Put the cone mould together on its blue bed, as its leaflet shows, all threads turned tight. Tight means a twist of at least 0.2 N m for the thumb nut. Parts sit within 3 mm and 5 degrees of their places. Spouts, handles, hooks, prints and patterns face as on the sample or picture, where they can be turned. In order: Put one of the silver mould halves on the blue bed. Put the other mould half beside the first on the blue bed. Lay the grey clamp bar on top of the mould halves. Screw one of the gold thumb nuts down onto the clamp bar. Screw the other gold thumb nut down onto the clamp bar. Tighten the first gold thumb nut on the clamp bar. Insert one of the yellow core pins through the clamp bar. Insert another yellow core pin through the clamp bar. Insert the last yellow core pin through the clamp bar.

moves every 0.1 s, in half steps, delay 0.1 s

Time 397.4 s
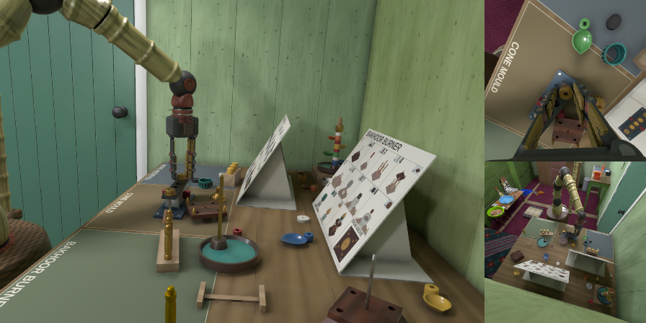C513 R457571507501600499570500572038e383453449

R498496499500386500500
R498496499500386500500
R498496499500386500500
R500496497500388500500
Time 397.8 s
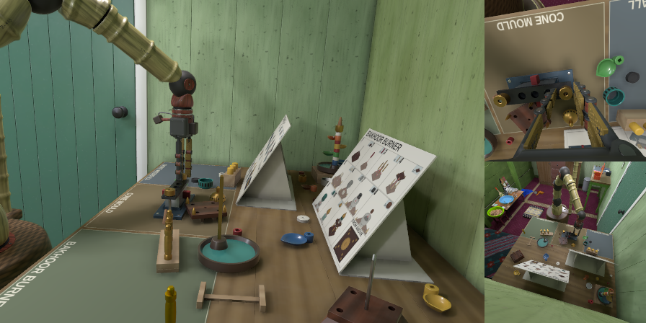C513 R457571507501600500493500600038e383453449

R500496497500388500500
R498496499500386500500
R498496499500386500500
R498498499500386500500
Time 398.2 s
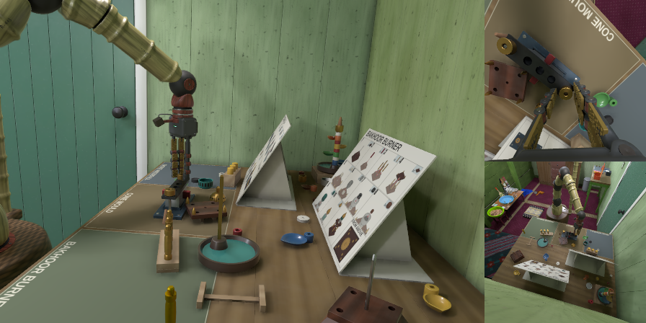C513 R457571507501600500422501562038e383453449

R498498499500386500500
R497496500500386500500
R497496500498386499500
R498496499498386499500
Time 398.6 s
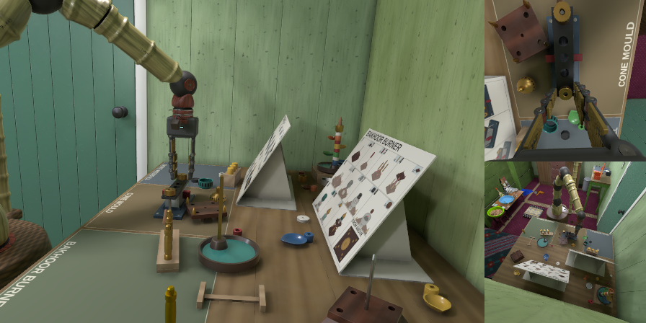C513 R457571508500600501400500494038e384453449

R498496499500388500500
R498496499500388500500
R496498499500386500500
R496498499500386500500
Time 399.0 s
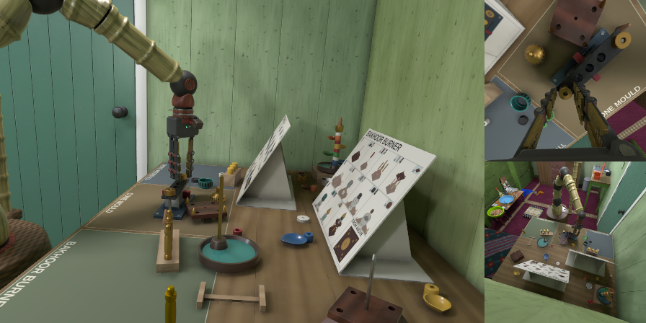C513 R457571508501600500437500422038e384453449

R497496497500386500478
R498496499500386500500
R498496499499402502500
R498496499500480500500
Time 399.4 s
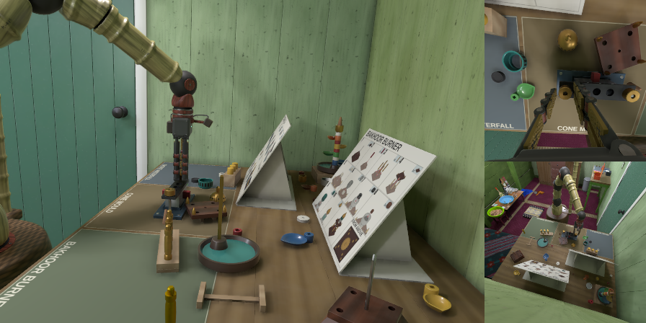C513 R457571508500600500525500403038e384454450

R498496499500562500500
R497496497500604500500
R498498499501614498500
R498498496501614498500
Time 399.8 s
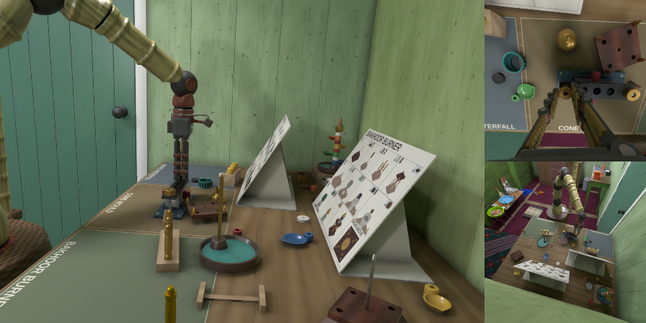C513 R457571508500600500493500400028e384454450

R498498496500614500500
R498498496500614500500
R498498496501614498500
R498498496501614498500
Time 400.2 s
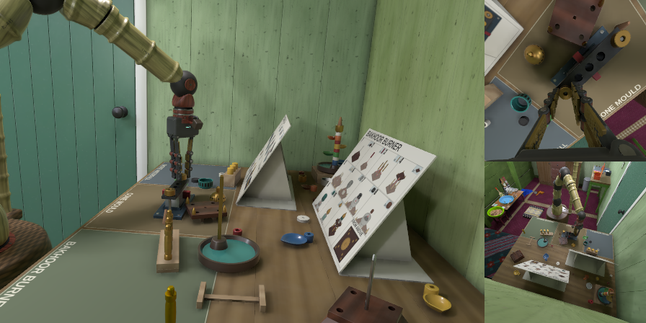C513 R457571508500600500415500447027e384453449

R498498496501614498500
R498498496501614498500
R498498496501614498500
R498498496500614497500
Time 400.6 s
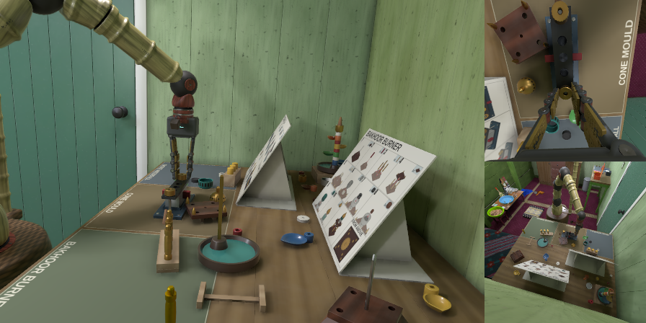C513 R457571508500600500402500517027e384453449

R498498496500614497500
R497498495500614497500
R495498496498612499500
R495498496498612499500
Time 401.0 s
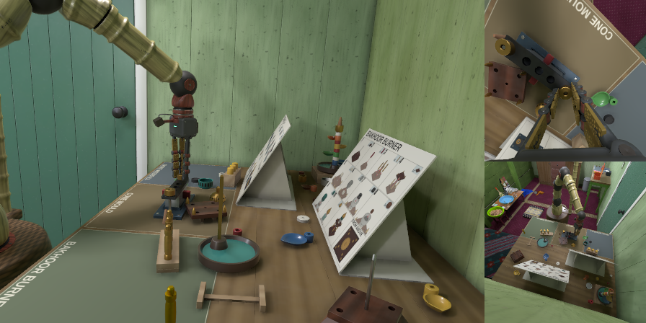C513 R457571508501600500447500585027e384453449

R495498496498614499500
R495498496498614499500
R497498497498614499500
R497498497498614499500
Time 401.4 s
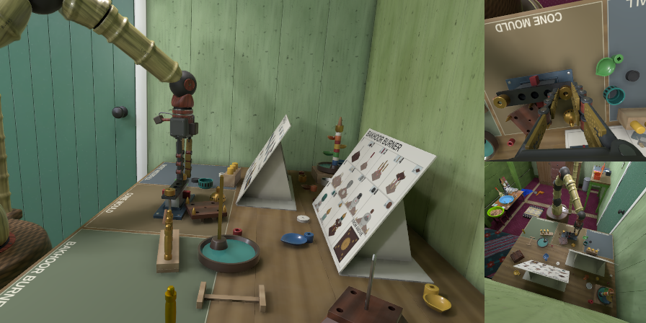C513 R457571507501600500526500596027e383453449

R497498497498614499500
R497498497500614500500
R497498497500614500500
R497498497500612500500
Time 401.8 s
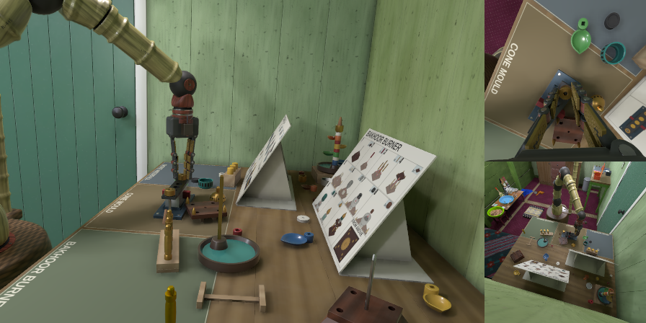C513 R457571508501600500589500545027e384454449

R497498497500612500511
R497498497500614500500
R497498497500608500500
R497498497500568500500
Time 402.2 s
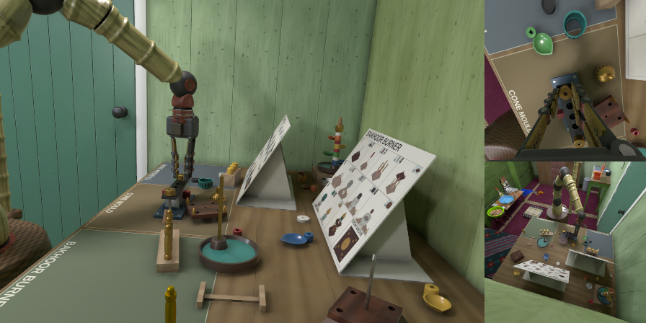C513 R457571508500600500594500465027e384454449

R497498497500526500500
hold
hold
hold
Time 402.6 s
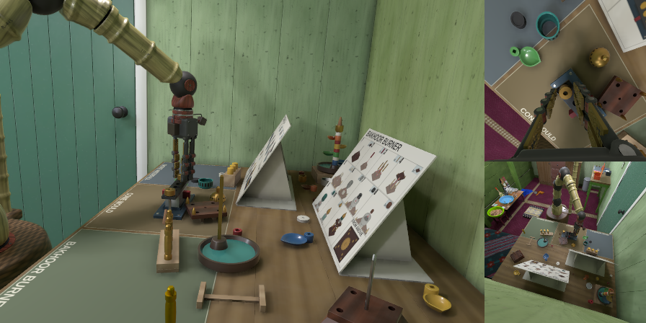C513 R456572508500600500578500438039e384454449

hold
R498496499500452500500
R498496499500406500500
R497496497500388500500
R497496497500388500500
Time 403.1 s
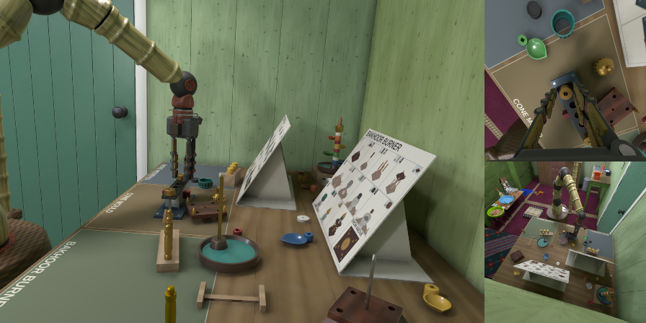C513 R457571508500600499597500477038e384454449

R498496496500386500500
R500496497500386500500
R500496497500386500500
R500496497500386500500
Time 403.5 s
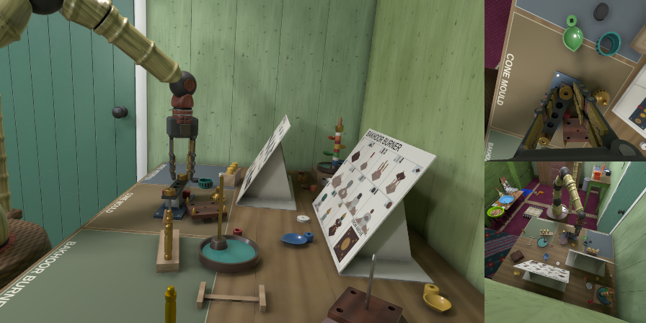C513 R457571507501600499588500547038e384454449

R500496497500386500500
R498496499500386500500
R498496499500388500500
R498496499500388500500
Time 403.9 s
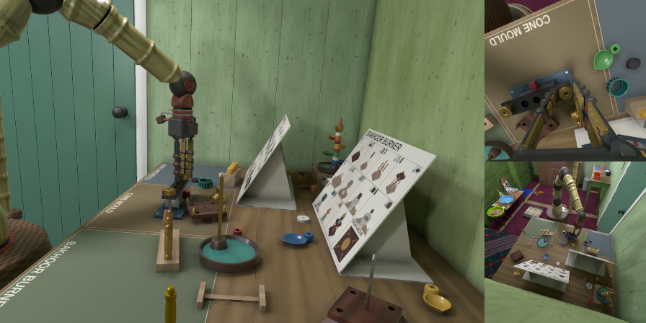C513 R457571507501600500514500599038e383453449

R500496497500386500500
R500496497500386500500
R498496499500386500500
R498498499500386500500
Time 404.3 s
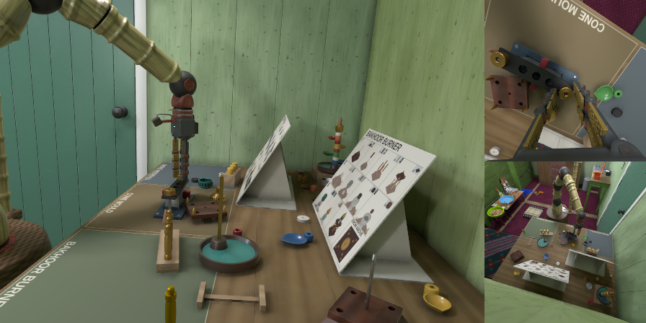C513 R457571507501600500444501583038e384453449

R498498499500386500500
R498496499500386500500
R497496500500388500500
R497496500500388500500
